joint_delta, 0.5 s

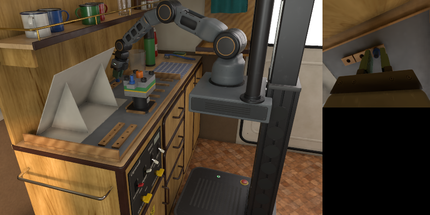R joints 10 61 67 2 32 -5, 693 -111 864, 34 -4 -94, -12 -99 0, 22. Torso joints 537. Base. Camera -80 1121 1341, 34 -83 -44, -93 -37 -2

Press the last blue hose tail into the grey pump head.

R500516494501490499486 B500500500
